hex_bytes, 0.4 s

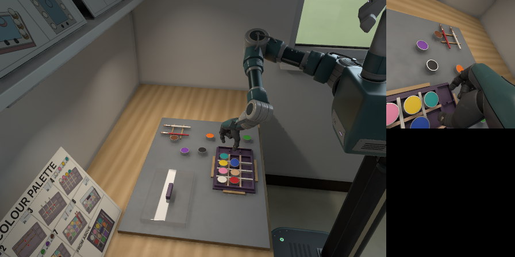R 148 700 898, -1 100 0, -61 0 79, 29, tips 15 16 125, 15 77 125, 6 44 74, -10 40 66, -22 39 60. Base. Camera 798, 1 57 82, 100 -1 0

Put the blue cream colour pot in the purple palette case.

8835E48A2800800800B18800800800800800800800800800800800800800800800800800800
